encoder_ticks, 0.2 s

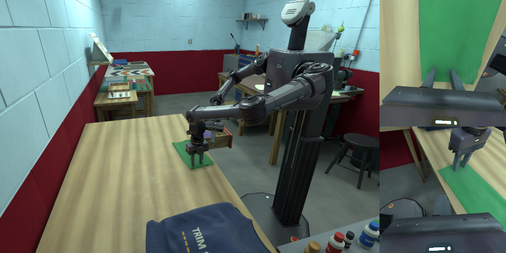R joints 35 60 -71 111 -29 -2 35, 417 -73 859, 24 71 -67, 97 -21 12, 0. L joints 70 14 -93 60 -73 -13 61, 533 69 814, 0 0 -100, -96 -27 0, 36. Torso joints 781. Base. Camera 686 994 1463, -11 -90 -42, -99 12 0
2448,2729,1235,3306,1721,2020,2446,0,2849,2202,988,2736,1212,1904,2747,36,781,0,0,2048

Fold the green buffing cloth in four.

2448,2729,1235,3305,1721,2020,2446,0,2849,2202,989,2736,1211,1905,2747,36,780,0,0,2048
